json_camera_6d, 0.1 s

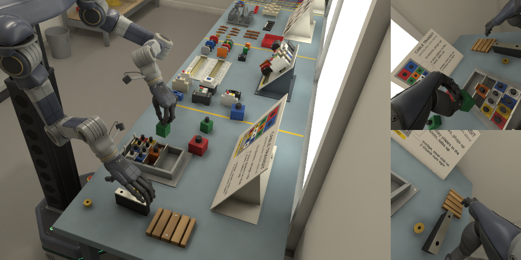R -210 195 1108, -9 82 57, 91 30 -29, 96, tips 15 -36 106, 21 130 107, 4 130 108, -12 131 105, -31 124 85. L -120 -39 1289, -5 77 63, -73 -46 51, 10, tips 15 -34 124, 24 -59 125, 6 -60 125, -10 -43 56, -22 -42 51. Base. Camera 960, 5 -77 -63
{"right": {"position": [-0.210, 0.195, 1.108], "rotation": [0.406, -0.493, 0.770, 0.910, 0.298, -0.289], "gripper": 0.096, "thumb": [0.015, -0.036, 0.106], "index": [0.021, 0.130, 0.107], "middle": [0.004, 0.130, 0.108], "ring": [-0.012, 0.131, 0.105], "little": [-0.031, 0.124, 0.085]}, "left": {"position": [-0.120, -0.039, 1.289], "rotation": [-0.683, 0.435, -0.586, -0.728, -0.462, 0.506], "gripper": 0.010, "thumb": [0.015, -0.034, 0.124], "index": [0.024, -0.059, 0.125], "middle": [0.006, -0.060, 0.125], "ring": [-0.010, -0.043, 0.056], "little": [-0.022, -0.042, 0.051]}, "base": [0.000, 0.000, 0.000]}

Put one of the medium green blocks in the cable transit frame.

{"right": {"position": [-0.210, 0.196, 1.108], "rotation": [0.406, -0.493, 0.770, 0.910, 0.298, -0.289], "gripper": 0.096, "thumb": [0.015, -0.036, 0.107], "index": [0.021, 0.129, 0.107], "middle": [0.004, 0.130, 0.108], "ring": [-0.012, 0.131, 0.105], "little": [-0.031, 0.124, 0.084]}, "left": {"position": [-0.127, -0.023, 1.283], "rotation": [-0.615, 0.474, -0.631, -0.787, -0.418, 0.453], "gripper": 0.000, "thumb": [0.016, -0.043, 0.121], "index": [0.022, -0.054, 0.124], "middle": [0.006, -0.055, 0.123], "ring": [-0.010, -0.043, 0.055], "little": [-0.022, -0.042, 0.051]}, "base": [0.000, 0.000, 0.000]}
